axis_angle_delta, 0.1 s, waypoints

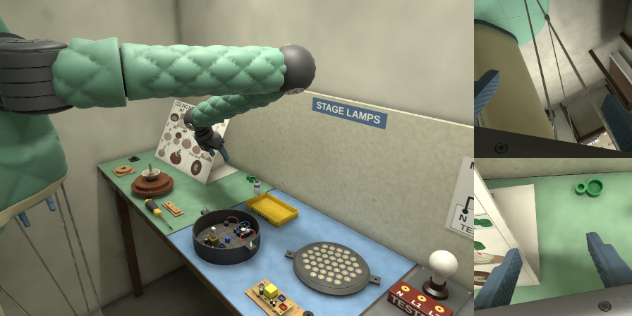R 750 -194 133, 50 -12 -86, -20 -98 3, 70. L 244 277 -7, -16 -65 -74, 51 -70 50, 110. Base. Camera -295 -895 679, 79 46 -41, 50 -87 -2

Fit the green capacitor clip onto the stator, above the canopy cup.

right position: 5.4 -7.3 -3.0; rotation: 0.02 -0.27 -0.96 13.3
left position: 0.0 0.0 0.0; rotation: -0.98 0.18 -0.09 0.1
base: 0.0 0.0 0.0
